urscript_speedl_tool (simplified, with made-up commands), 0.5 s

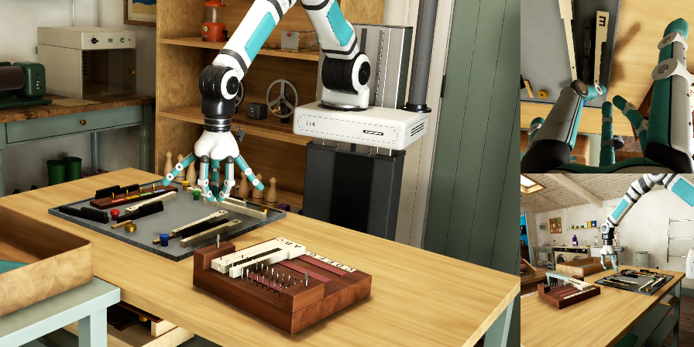R -80 433 1387, 0 100 1, 11 2 -99, 18, tips 0 -17 146, 106 -34 135, 10 14 146, -10 14 146, -113 -37 129. Base. Camera 1358, 1 26 96, 100 -5 0

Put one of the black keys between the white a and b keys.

speedl(in_tool([-0.030, -0.087, 0.059, -0.03, -0.01, -1.22]), a=5)
rq_move(226)
set_thumb([0.000, 0.000, 0.000])
set_index([0.005, -0.002, -0.005])
set_middle([0.000, 0.000, 0.000])
set_ring([0.000, 0.000, 0.000])
set_little([0.000, 0.000, 0.000])
set_base([0.000, 0.000, 0.000])
